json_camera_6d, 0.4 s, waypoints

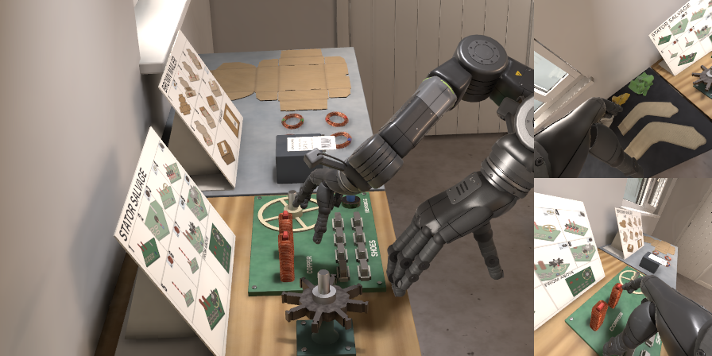R 79 76 1607, -33 83 44, -23 -53 82, 96, tips 15 -10 123, 24 104 125, 6 105 125, -10 40 66, -22 39 60. L 214 113 1028, 6 89 45, 100 -6 -1, 96, tips 15 12 123, 21 -106 124, 4 -106 125, -13 -107 122, -28 -104 102. Base. Camera 939, -5 -89 -45
{"right": {"position": [0.079, 0.076, 1.607], "rotation": [-0.914, -0.170, -0.370, -0.232, -0.529, 0.816], "gripper": 0.096, "thumb": [0.015, -0.010, 0.123], "index": [0.024, 0.104, 0.125], "middle": [0.006, 0.105, 0.125], "ring": [-0.010, 0.040, 0.066], "little": [-0.022, 0.039, 0.060]}, "left": {"position": [0.214, 0.113, 1.028], "rotation": [-0.015, -0.453, 0.891, 0.998, -0.060, -0.013], "gripper": 0.096, "thumb": [0.015, 0.012, 0.123], "index": [0.021, -0.106, 0.124], "middle": [0.004, -0.106, 0.125], "ring": [-0.013, -0.107, 0.122], "little": [-0.028, -0.104, 0.102]}, "base": [0.000, 0.000, 0.000]}

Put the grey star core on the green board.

{"right": {"position": [0.097, 0.114, 1.472], "rotation": [-0.743, 0.245, -0.623, -0.650, -0.489, 0.582], "gripper": 0.096, "thumb": [0.015, -0.012, 0.123], "index": [0.024, 0.105, 0.124], "middle": [0.006, 0.106, 0.125], "ring": [-0.010, 0.041, 0.065], "little": [-0.021, 0.039, 0.060]}, "left": {"position": [0.214, 0.113, 1.028], "rotation": [-0.015, -0.454, 0.891, 0.998, -0.059, -0.013], "gripper": 0.096, "thumb": [0.015, 0.012, 0.123], "index": [0.021, -0.106, 0.124], "middle": [0.004, -0.106, 0.125], "ring": [-0.013, -0.107, 0.122], "little": [-0.028, -0.104, 0.102]}, "base": [0.000, 0.000, 0.000]}
